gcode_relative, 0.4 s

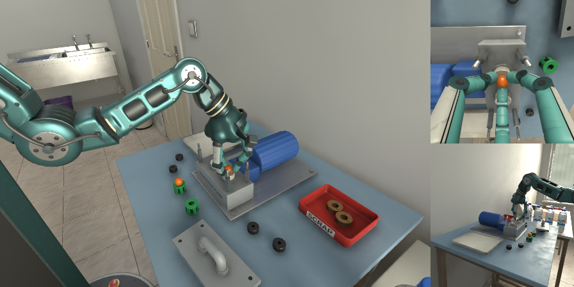R 449 309 92, 0 0 -100, -94 -34 0, 17, tips 0 -17 152, 14 8 152, -15 9 152. Base. Camera 590 -107 435, -32 79 -52, 94 34 -6

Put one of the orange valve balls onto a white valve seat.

G91 G1 X0.2 Y0.0 Z-2.2 A0.0 B0.0 C0.0 S2.5
M100 (thumb) 0.0 -1.5 0.5
M100 (index) 2.1 1.5 1.6
M100 (middle) -2.0 0.4 1.0
